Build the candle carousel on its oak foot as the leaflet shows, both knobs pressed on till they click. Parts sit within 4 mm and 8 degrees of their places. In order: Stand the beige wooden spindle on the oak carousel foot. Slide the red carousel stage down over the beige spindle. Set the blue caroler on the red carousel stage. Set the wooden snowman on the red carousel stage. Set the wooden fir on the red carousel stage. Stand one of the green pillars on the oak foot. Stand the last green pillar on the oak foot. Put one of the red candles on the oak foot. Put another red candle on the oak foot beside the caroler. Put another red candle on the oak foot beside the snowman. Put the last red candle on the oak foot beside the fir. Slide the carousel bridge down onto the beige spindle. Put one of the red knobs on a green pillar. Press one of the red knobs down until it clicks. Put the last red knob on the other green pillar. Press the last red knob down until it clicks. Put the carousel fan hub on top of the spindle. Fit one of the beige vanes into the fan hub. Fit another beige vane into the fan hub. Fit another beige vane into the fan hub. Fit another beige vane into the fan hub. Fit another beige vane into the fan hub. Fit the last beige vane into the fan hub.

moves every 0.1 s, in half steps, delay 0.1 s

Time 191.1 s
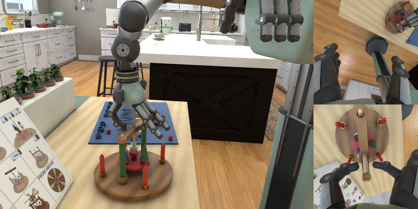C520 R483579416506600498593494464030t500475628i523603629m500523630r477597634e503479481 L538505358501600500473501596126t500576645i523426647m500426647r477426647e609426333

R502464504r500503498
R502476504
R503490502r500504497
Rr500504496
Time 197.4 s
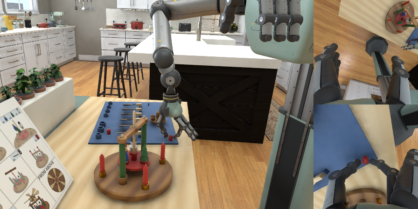C520 R517615481505600498592494462021t500479644i523599633m500518646r477602630e504498540 L538505358501600500473501596126t500576645i523426647m500426647r477426647e609426333

Ri500504496
hold
hold
R502502501
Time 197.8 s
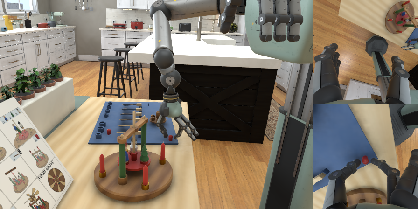C520 R517615481505600498592494462025t500478645i523602630m500520646r477602629e504498540 L538505358501600499473501596126t500576645i523426647m500426647r477426647e609426333

R500504503t500501500m500499500
Rt500504500m500495500
R502500501
Rt500504500m500495500
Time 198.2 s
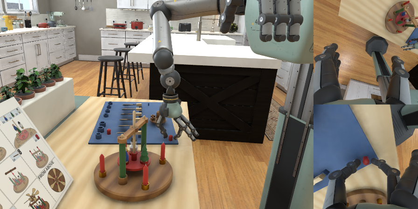C520 R516616481505600498592494462023t500479645i523602629m500520646r477602629e504498540 L538505358501600499473501596126t500576645i523426647m500426647r477426647e609426333

Rt500504500m500495500
Rt500504500m500496500
Rt500504499m500493498
Rt500515493i500497503m500476488r500496504
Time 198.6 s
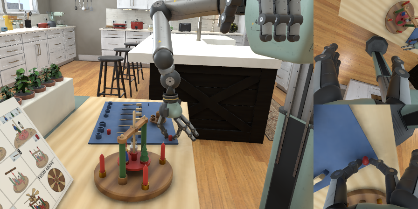C520 R516616481505600498592494462015t500483645i523602629m500515647r477602629e504498540 L538505358501600499473501596126t500576645i523426647m500426647r477426647e609426333

Rt500524488i500494505m500463477r500494505
Rt500524488i500494505r500494505
Ri500494505m500465479r500494505
Ri500494505r500494505
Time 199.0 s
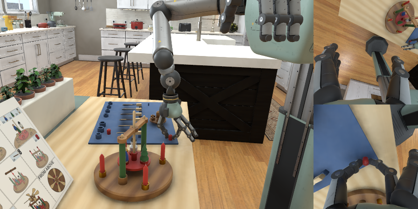C520 R516616481505600498592494462011t500485644i523598633m500513646r477597634e504498540 L538505358501600499473501596126t500576645i523426647m500426647r477426647e609426333

Ri500493505r500493505
R502496501i500493504
R502480501i500493504
R500458500i500493504r500496503
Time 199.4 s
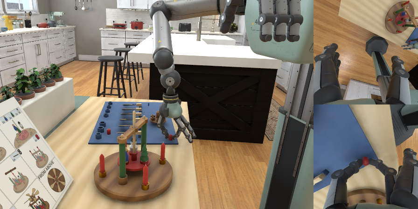C520 R517616481505600498592494462011t500485644i523591638m500513646r477591639e504498540 L538505358501600499473501596126t500576645i523426647m500426647r477426647e609426333

R500430497i500493504r500495503
R499408494i500493504r500496502
R494396488i500494503r500499500e496434505
R490390480501498498500r500499501e496428492
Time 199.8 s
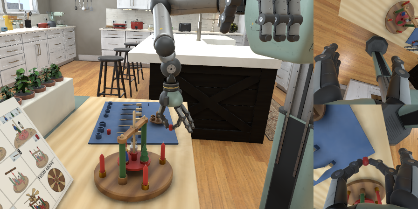C520 R516601480505600498592494462011t500485644i523582643m500513646r477585642e504490543 L538505358501600499473501596126t500576645i523426647m500426647r477426647e609426333

R483390467501496498500i500497501r500496502e495434481
R477398455500494500500r500497502e493438470
R471410440500494500500r500501499e489442451
R465424428500494500500r500500499
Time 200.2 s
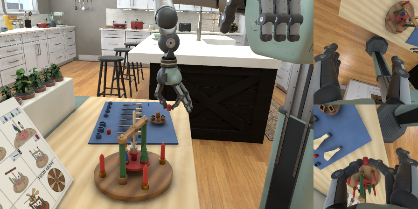C520 R513581475505600498593494464011t500485644i523578645m500513646r477583643e503475540 L538505358501600499473501596126t500576645i523426647m500426647r477426647e609426333

R458440413500494500500
R455454408500494500500r500498501
R453462404500494500500r500495502
R453464404499494502500e497474402
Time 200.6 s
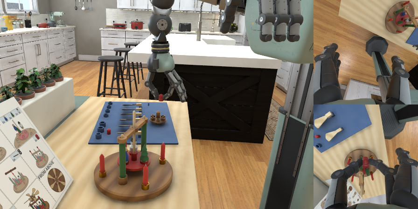C520 R503565455506600498595494469011t500485644i523577645m500513646r477582643e501467525 L538505358501600499473501596126t500576645i523426647m500426647r477426647e609426333

R453464404499494502500e507458395
R452464405500494503500e513464394
R452466405500494503500e516482397
R452470405499494502500e521492393
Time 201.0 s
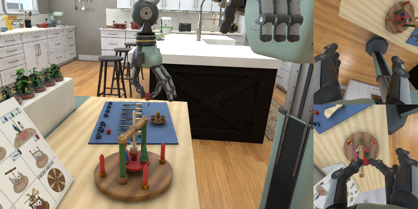C520 R492557433505600499596495473011t500485644i523577645m500513646r477578645e502460503 L538505358501600499473501596126t500576645i523426647m500426647r477426647e609426333

R450484404499494502500
R452506408499494502500
R463540426
R475566451498498503500
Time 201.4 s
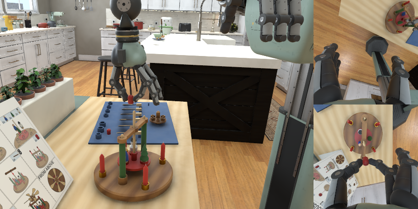C520 R481554412505600499597495477011t500485644i523578645m500513646r477578645e508461478 L538505358501600499473501596126t500576645i523426647m500426647r477426647e609426333

R487570475
R496556495
R500534503
R501516506
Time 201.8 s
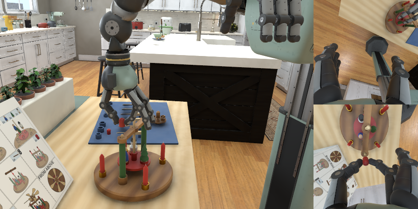C520 R478567404505600499598495479011t500485644i523578645m500513646r477578645e511472467 L538505358501600500473501596126t500576645i523426647m500426647r477426647e609426333

R502506504
hold
hold
hold
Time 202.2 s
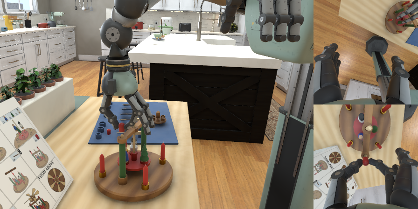C520 R478570404504600498598496478011t500485644i523578645m500513646r477578645e510473467 L539505358501600500473501596126t500576645i523426647m500426647r477426647e609426333

hold
hold
R504496505
hold
hold
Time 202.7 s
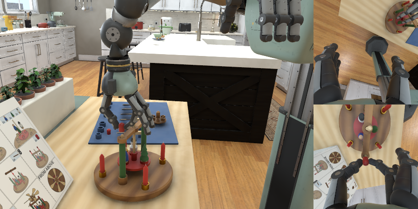C520 R478570404504600498598496478011t500485644i523578645m500513646r477578645e510473468 L538505358501600500473501596126t500576645i523426647m500426647r477426647e609426333

R502498504
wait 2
R502504504
R502506504
R502504504498500499500
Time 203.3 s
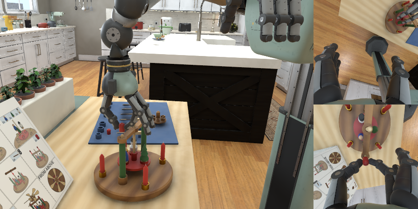C520 R478570404504600498598496478011t500485644i523578645m500513646r477578645e510473468 L539505358501600500473501596126t500576645i523426647m500426647r477426647e609426333

hold
hold
hold
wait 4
R503504502
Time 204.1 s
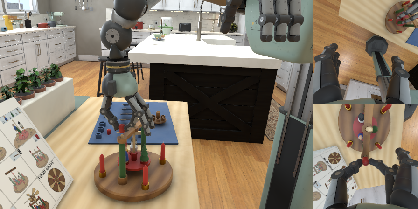C520 R478571404505600498597495478011t500485644i523578645m500513646r477578645e510474468 L538505358501600500473501596126t500576645i523426647m500426647r477426647e609426333

R504510501
R504512501
R503510502502500501500
R502504504
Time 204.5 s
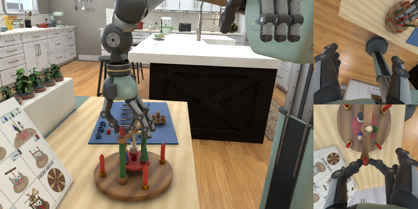C520 R478573404505600498597495478011t500485644i523578645m500513646r477578645e510475467 L538505358501600500473501596126t500576645i523426647m500426647r477426647e609426333

R502498504500500500500
hold
R502498504
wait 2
R500502503
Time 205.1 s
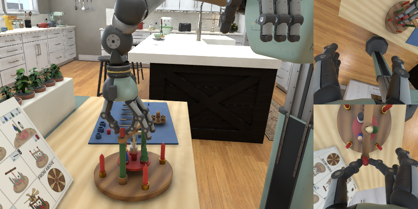C520 R478573404505600498598495478011t500485644i523578645m500513646r477578645e510476467 L538505358501600500473501596126t500576645i523426647m500426647r477426647e609426333

R500504503t500517492m500473486
Rt500506498m500490497
Rt500499500m500500501
Rm500500499
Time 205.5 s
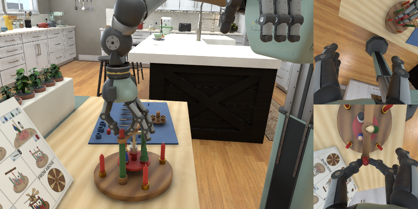C520 R478574404505600498598495478011t500485644i523578645m500513646r477578645e510476467 L538505358501600500473501596126t500576645i523426647m500426647r477426647e609426333

Rt500499500m500500499
Rt500499500m500500499
Rt500497500m500502500
Rt500494500i500508496m500505500r500508496
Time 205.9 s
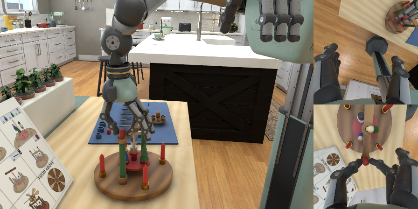C520 R478574404505600498598495478016t500482644i523578645m500516646r477578645e510476467 L538505358501600500473501596126t500576645i523426647m500426647r477426647e609426333

Rt500494500i500516491m500506500r500514492
Rt500496500i500517490m500504500r500514492
R502498504i500516490r500513492
Ri500510493r500510493
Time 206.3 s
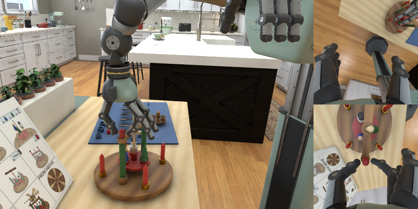C520 R478574404505600498598495478026t500477644i523590638m500521646r477589639e510476467 L538505358501600500473501596126t500576645i523426647m500426647r477426647e609426333

Ri500507494r500508494
Rr500507495
Ri500503498r500505496
hold
